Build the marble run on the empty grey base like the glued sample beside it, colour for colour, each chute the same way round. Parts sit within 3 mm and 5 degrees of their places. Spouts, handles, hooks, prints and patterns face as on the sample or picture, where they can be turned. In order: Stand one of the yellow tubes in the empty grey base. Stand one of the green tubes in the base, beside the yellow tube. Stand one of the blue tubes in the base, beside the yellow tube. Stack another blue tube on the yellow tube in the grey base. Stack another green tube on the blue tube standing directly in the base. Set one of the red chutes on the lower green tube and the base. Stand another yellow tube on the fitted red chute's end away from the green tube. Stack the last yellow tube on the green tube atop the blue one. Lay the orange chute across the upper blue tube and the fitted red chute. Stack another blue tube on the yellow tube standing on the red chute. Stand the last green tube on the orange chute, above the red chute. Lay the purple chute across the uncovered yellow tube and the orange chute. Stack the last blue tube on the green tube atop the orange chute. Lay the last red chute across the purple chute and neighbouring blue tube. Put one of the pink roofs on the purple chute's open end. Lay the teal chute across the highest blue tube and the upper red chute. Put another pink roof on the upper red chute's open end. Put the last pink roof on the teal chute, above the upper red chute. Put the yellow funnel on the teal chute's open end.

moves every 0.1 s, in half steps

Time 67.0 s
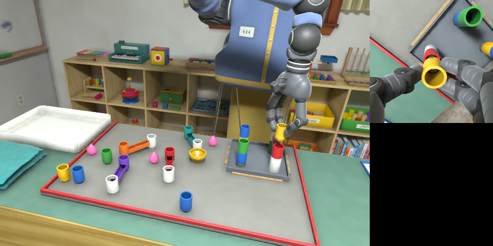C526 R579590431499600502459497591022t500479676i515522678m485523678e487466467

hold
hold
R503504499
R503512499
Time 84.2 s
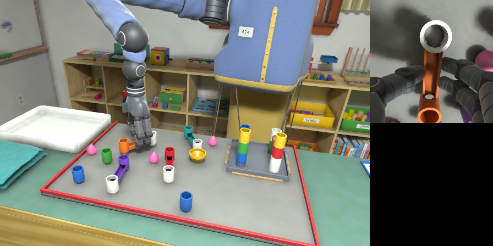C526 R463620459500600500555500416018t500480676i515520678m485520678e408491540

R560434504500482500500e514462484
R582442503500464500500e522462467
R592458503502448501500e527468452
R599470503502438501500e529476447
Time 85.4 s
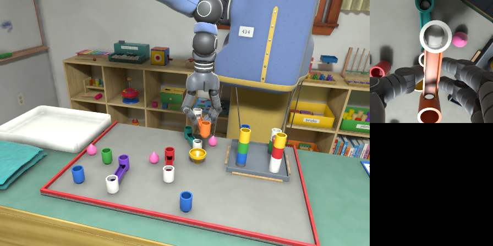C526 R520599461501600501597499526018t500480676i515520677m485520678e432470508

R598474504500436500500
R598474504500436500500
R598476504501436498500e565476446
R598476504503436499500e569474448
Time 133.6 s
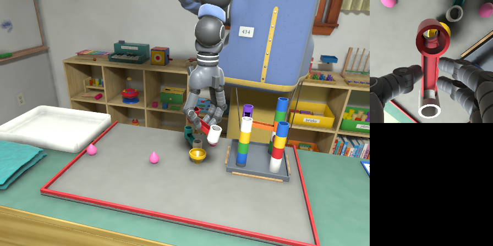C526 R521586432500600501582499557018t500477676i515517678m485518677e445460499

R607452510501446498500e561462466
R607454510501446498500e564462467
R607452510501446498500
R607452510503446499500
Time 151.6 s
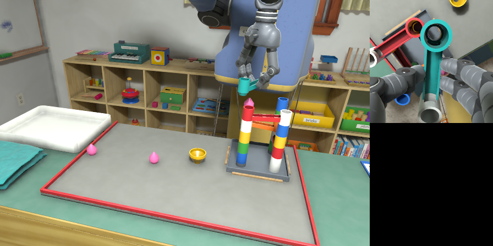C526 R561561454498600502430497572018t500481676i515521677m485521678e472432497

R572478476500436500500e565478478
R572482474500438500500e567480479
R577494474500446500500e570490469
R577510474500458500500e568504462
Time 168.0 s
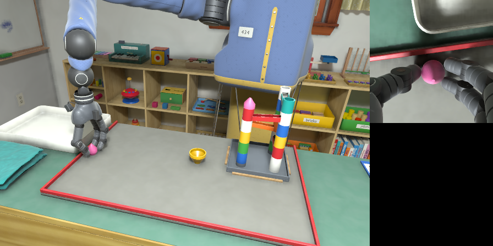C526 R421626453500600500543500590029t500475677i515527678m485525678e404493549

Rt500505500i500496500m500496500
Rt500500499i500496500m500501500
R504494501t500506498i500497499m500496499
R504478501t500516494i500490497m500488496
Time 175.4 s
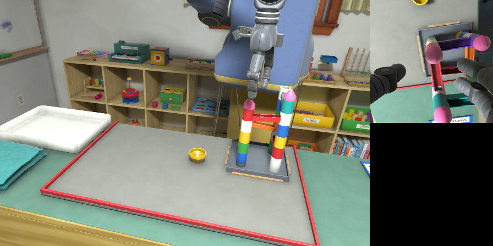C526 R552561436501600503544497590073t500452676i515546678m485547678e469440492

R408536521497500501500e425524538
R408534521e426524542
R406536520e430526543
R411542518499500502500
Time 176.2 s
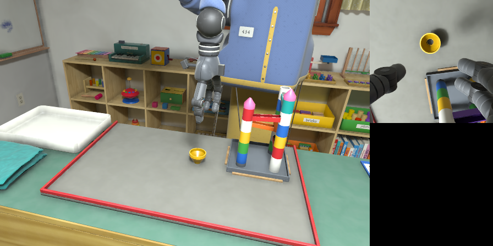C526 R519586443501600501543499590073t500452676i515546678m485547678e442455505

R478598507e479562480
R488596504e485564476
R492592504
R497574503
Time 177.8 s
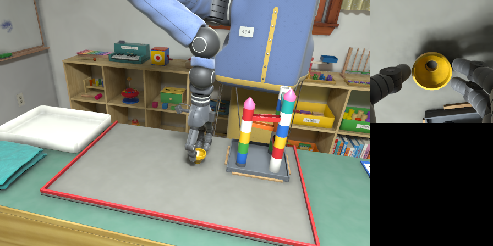C526 R516621444500600501543499590057t500460676i515538678m485539678e439479495

Rt500505500i500495500m500495500
R503498503t500505500i500495500m500495500
Rt500500501i500500501m500495500
Rt500505499i500497499m500496499
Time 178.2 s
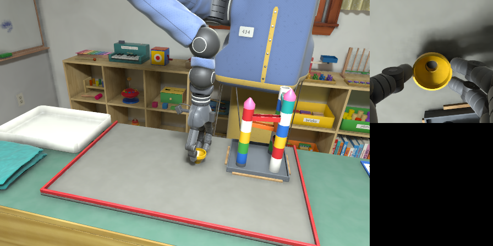C526 R516621444500600500543500590052t500462677i515536678m485535678e439479495

Rt500515496i500489497m500490497
R502490501t500525492i500482495m500483495
R502472501t500527491i500480495m500480495
R504446501t500527491i500480495m500479495
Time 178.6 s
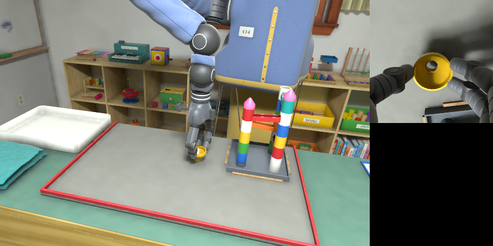C526 R515618444500600501543499590048t500465676i515535678m485534678e439478496

R506422500
R510404501e503438527
R512394502m500479494e507430530
R522392503e510434527
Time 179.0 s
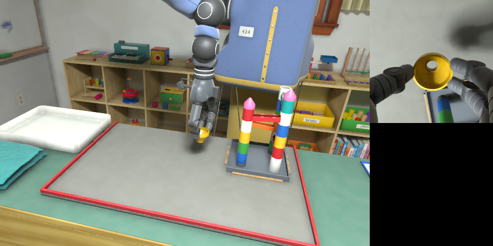C526 R517598444500600500543500590048t500465676i515535678m485534678e439465501

R530396506e516440522
R542400508e522442516
R556408511e529446508
R571420514e538452494
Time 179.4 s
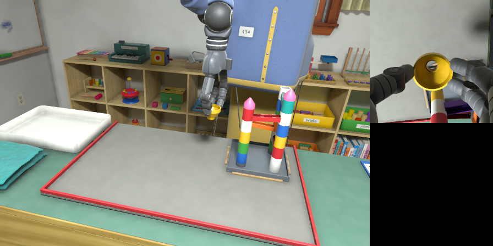C526 R527578446500600500543500590048t500465676i515535678m485534678e444452505

R583432518502500501500e546458484
R591440519e550464479
R593444520503500499500e552466480
R593444520
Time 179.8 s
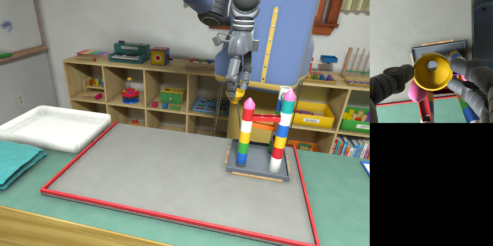C526 R545565450500600501544499590048t500465676i515535678m485534678e456443501

R592442521
R594444522
R595444520503500499500
R593444520e560466485
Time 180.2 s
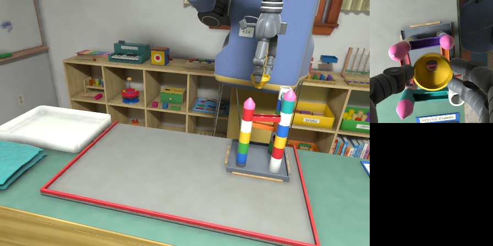C526 R564554454500600501544499590048t500465676i515535678m485534678e468435497

R593444520e562466488
R593456520e561474483
R590476521e560488474
R571500516e548502472
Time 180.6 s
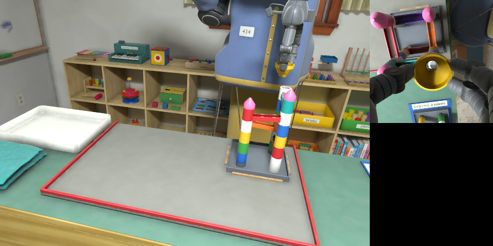C526 R583546458500600502544499590048t500465676i515535678m485534678e483429493

R539522509e522516474
R512528502e502522482
hold
hold
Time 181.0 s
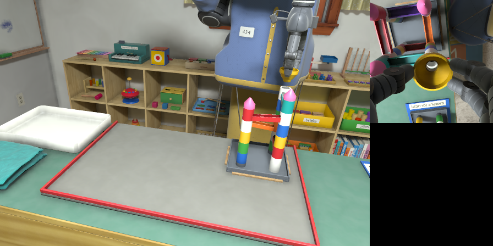C526 R585550458500600502544498590048t500465676i515535678m485534678e486431489

R503498503
hold
hold
R502506501
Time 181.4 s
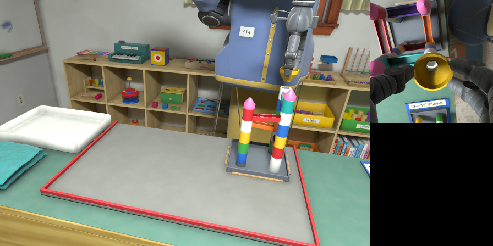C526 R586551458500600502544498590048t500465676i515535678m485534678e486431489

R502512501499500497500
R504518501
R504518501498500499500
R504516499
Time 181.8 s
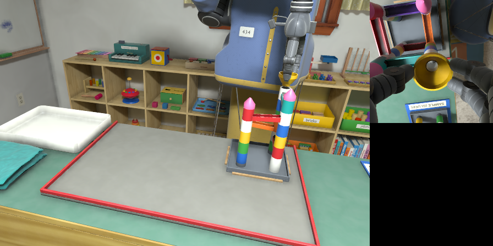C526 R586555458501600501544499590048t500465676i515535678m485534678e485434487

R504514499
R504516501
R504516501
R502518501
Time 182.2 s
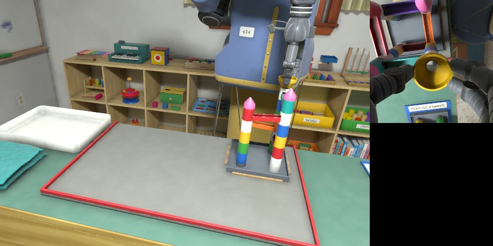C526 R586558458501600501544499590047t500465676i515535678m485534678e486436486

R502518501
R504514501
hold
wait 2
R501504503t500513497i500490498m500489498
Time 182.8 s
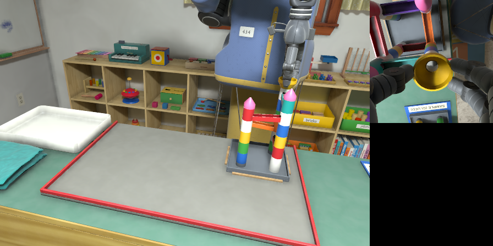C526 R586559458502600501544499590047t500465676i515535677m485534678e486437485

R501498503t500499500i500499500m500499500
R502498501t500499500i500501500m500501500
R502498501t500498500i500503500m500503500
Rt500497500i500504500m500504500
R504496501t500492500i500508500m500508500
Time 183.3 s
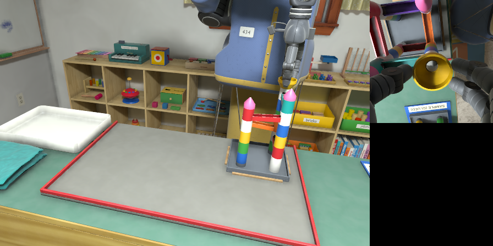C526 R586559458501600501544499590054t500462676i515538678m485537678e485437485

R504482501t500483500i500516500m500516500e499486510
R501464503t500482500i500517500m500518500
R491440501t500487501i500513500
R477428498
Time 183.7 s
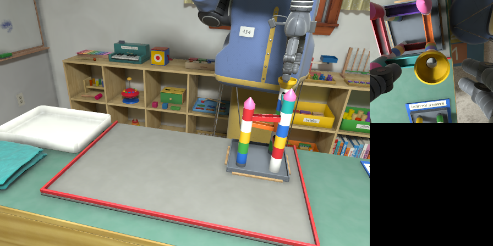C526 R586554458501600501544499590085t500445676i515553678m485553678e484432489

R447440494
R417464490e432488555
R400484489e424498554
R398490488e425504552
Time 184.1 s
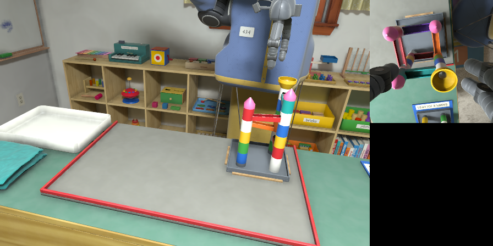C526 R569543457502600501544498590093t500442677i515556678m485557678e471429501

R398494488e427508551
R400494489e431510552
R400494489e435510552
R400494489e440510551
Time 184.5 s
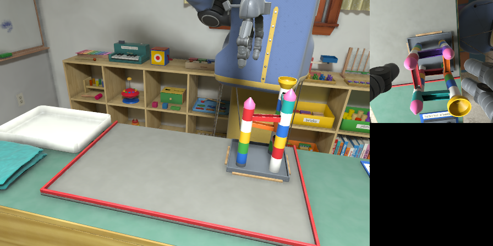C526 R547542454502600501544498590093t500442677i515557678m485557678e456431512

R405492488e446510551
R412494491
R434494494
R457496496e488490530
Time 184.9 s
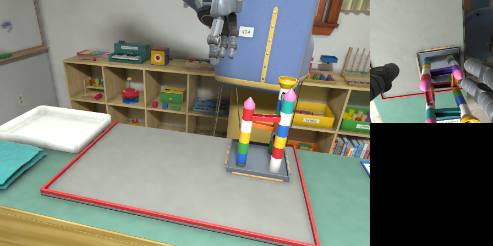C526 R530541452503600501544498590093t500442677i515557678m485557678e446433522

R480498497e502484520
hold
hold
hold
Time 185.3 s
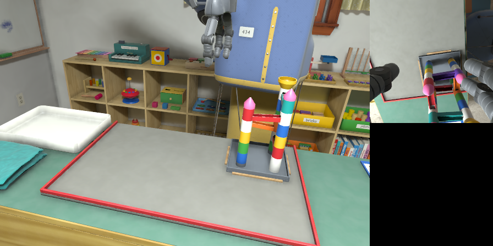C526 R525541452502600501544498590093t500442677i515557678m485557678e447430524

hold
hold
hold
hold
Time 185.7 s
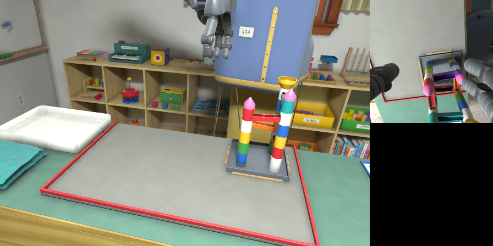C526 R525541452502600501544498590093t500442677i515557678m485557678e447430525

hold
hold
hold
hold
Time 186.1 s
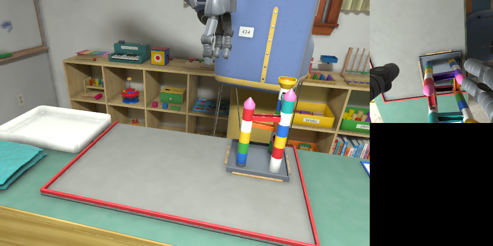C526 R525541452502600501544498590093t500442677i515557678m485557678e447430524

hold
hold
hold
hold
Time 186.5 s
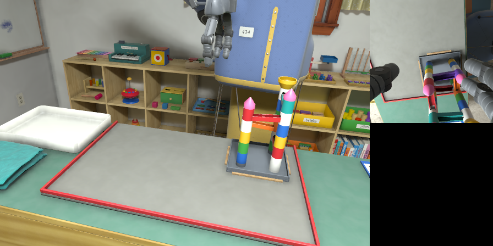C526 R525541452502600501544498590093t500442677i515557678m485557678e447430524

done
